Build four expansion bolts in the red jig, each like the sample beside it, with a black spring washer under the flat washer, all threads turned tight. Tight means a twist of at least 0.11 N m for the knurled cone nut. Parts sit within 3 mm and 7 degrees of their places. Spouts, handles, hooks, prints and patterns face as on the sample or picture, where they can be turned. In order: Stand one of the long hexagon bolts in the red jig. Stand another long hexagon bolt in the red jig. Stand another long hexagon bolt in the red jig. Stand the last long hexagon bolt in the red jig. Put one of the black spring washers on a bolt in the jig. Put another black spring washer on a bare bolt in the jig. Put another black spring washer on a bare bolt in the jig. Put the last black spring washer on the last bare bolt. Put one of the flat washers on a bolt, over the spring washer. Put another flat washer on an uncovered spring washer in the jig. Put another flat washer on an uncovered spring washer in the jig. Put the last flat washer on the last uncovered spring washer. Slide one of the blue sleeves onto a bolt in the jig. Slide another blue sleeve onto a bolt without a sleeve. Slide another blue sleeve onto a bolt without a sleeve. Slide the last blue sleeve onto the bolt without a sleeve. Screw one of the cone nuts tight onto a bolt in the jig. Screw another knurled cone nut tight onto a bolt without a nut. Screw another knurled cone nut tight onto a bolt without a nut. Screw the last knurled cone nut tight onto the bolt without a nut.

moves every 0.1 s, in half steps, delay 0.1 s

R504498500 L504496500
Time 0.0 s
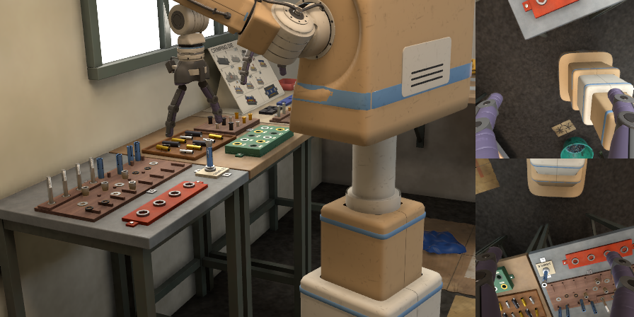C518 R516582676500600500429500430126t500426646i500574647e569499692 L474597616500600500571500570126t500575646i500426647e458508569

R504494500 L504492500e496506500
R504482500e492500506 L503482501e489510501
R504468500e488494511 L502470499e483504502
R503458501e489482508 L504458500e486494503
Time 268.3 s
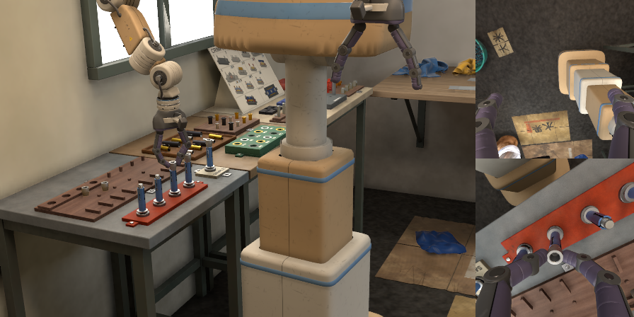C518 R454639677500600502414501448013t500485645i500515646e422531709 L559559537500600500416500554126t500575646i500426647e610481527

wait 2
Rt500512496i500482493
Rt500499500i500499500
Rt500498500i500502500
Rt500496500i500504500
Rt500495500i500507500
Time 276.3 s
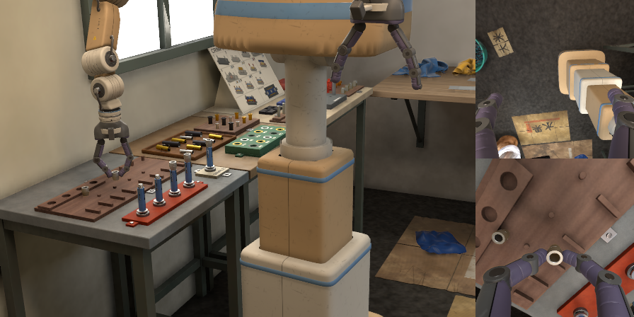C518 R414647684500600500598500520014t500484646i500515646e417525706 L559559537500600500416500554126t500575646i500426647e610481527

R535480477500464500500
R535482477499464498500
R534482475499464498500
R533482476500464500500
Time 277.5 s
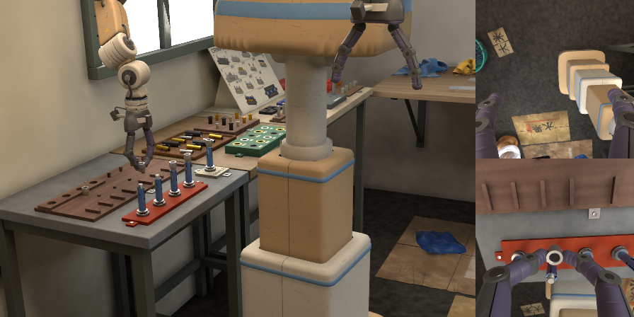C518 R435636668500600500551500586014t500484646i500515646e416525703 L559559537500600500416500554126t500575646i500426647e610481527

R533482478500466500500
R533482478500470500500
R532484479500478500500
R522494486500490500500
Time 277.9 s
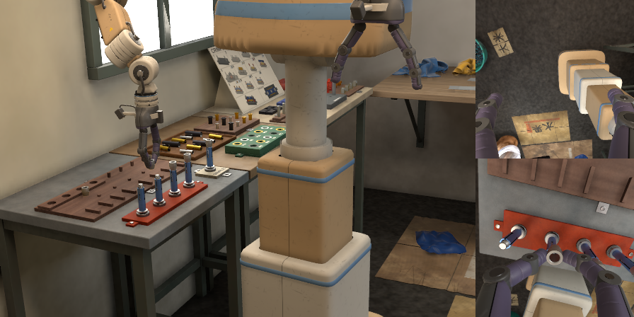C518 R442632662500600500527500596014t500484646i500515646e415529699 L559559537500600500416500554126t500575646i500426647e610481527

R512502493500496500500
R506504499
hold
hold
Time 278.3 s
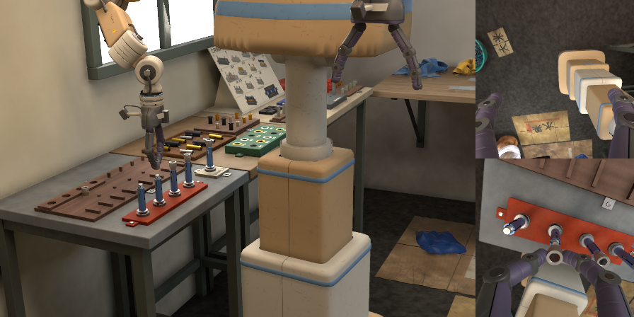C518 R445632660500600500522500598014t500484646i500515646e416532697 L559559537500600500416500554126t500575646i500426647e610481527

hold
R503506501498500501500
R504516503
R504514503498500501500
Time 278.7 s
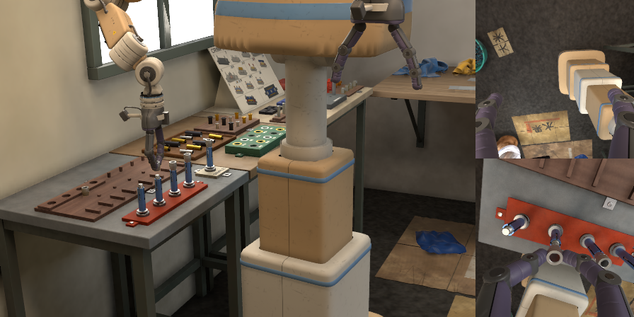C518 R445634660500600499522501598014t500484646i500515646e416532698 L559559537500600500416500554126t500575646i500426647e610481527

R503506501
R500504500
R501504502
R503504501
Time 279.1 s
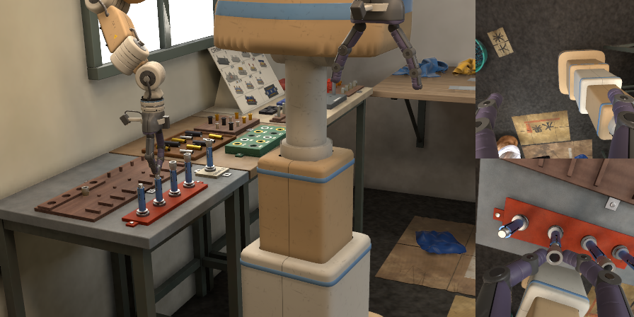C518 R445636660499600499522501598014t500484646i500515646e417533698 L559559537500600500416500554126t500575646i500426647e610481527

R503504501
R503502501
hold
hold
R501498502500544500500
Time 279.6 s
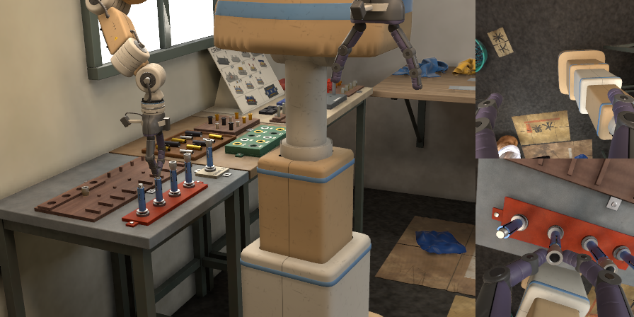C518 R445637660500600499522501598014t500484646i500515646e417534698 L559559537500600500416500554126t500575646i500426647e610481527

R501498502500590500500
R501498502498606501500
R501498502497606499500
R501500502499608498500
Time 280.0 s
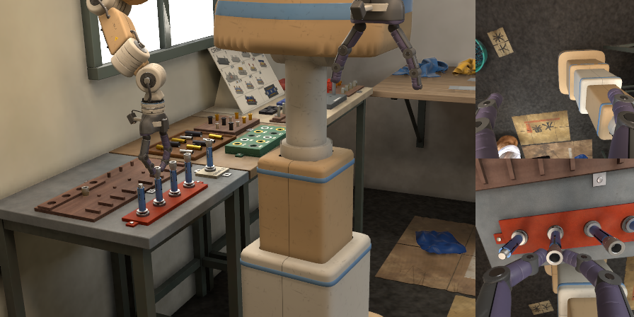C518 R445637660499600499568502573014t500484646i500515646e418534698 L559559537500600500416500554126t500575646i500426647e610481527

R503500501499608498500
R503498501499604498500
R501498502499606498500
R501498502499606498500
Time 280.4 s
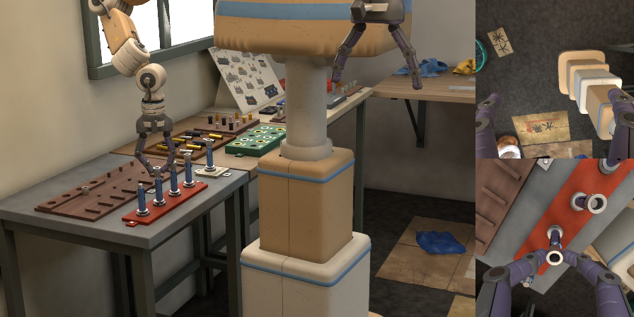C518 R445637660499600499600501501014t500484646i500515646e418535700 L559559537500600500416500554126t500575646i500426647e610481527

R503498501499606498500
R503498501499606498500
R503498501500608500500
R503498501500606500500
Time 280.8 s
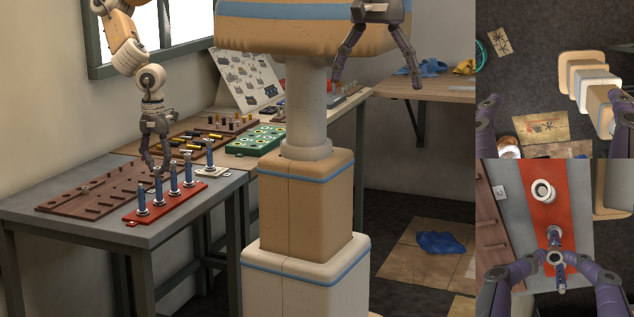C518 R445637660499600499570499429014t500484646i500515646e419536701 L559559537500600500416500554126t500575646i500426647e610481527

R503500501499606498500e500500500
R503498501497606499500
R501498502497606499500
R503498501499606498500
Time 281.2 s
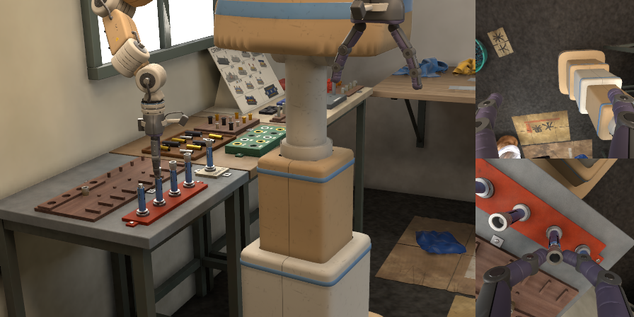C518 R445637660499600499497499400014t500484646i500515646e420536701 L559559537500600500416500554126t500575646i500426647e610481527

R503498501499608498500
R503500501497606499500
R501498502497604499500
R501498502499606498500
